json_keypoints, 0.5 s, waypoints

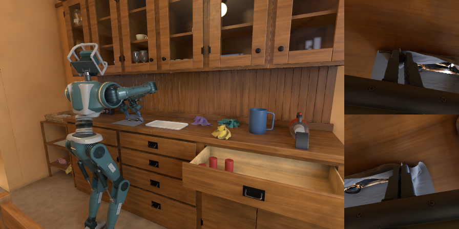R 482 -41 247, 48 0 -88, 0 -100 1, 2. L 479 119 239, 48 0 -87, 1 -100 0, 11. Base. Camera -770 -1289 599, 80 56 -20, 57 -82 -3
{"right": {"points": [424.1, -40.7, 352.5, 481.9, -30.0, 247.3, 481.9, -52.1, 247.4]}, "left": {"points": [421.0, 119.1, 344.1, 479.3, 103.8, 239.2, 479.0, 134.5, 239.1]}, "base": [0.0, 0.0, 0.000]}

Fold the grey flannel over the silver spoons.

{"right": {"points": [391.1, -41.3, 330.9, 460.2, -30.8, 232.7, 460.2, -53.3, 232.9]}, "left": {"points": [387.5, 119.6, 322.5, 456.8, 106.7, 224.5, 456.6, 134.3, 224.5]}, "base": [0.0, -0.2, 0.000]}
